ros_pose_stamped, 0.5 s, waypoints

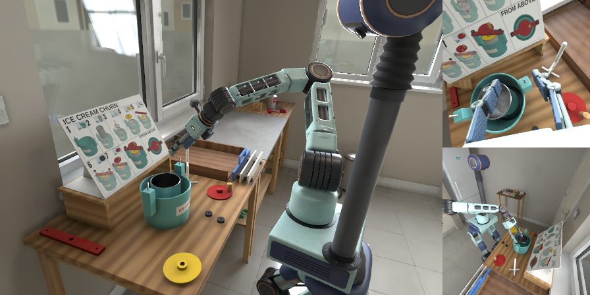R 538 -11 261, 65 -3 -76, -5 -100 0, 71. Base. Camera -73 742 687, 46 -79 -40, -86 -51 4
pose: {position: {x: 0.5383, y: -0.0106, z: 0.2607}, orientation: {x: 0.938, y: -0.022, z: 0.345, w: 0.009}}
gripper: {position: 0.0706}
base: {forward: 0.0000, left: 0.0000, turn_left: 0.000}

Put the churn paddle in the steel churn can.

pose: {position: {x: 0.5735, y: -0.1177, z: 0.2407}, orientation: {x: 0.929, y: -0.103, z: 0.354, w: 0.040}}
gripper: {position: 0.0424}
base: {forward: -0.0001, left: 0.0003, turn_left: 0.000}
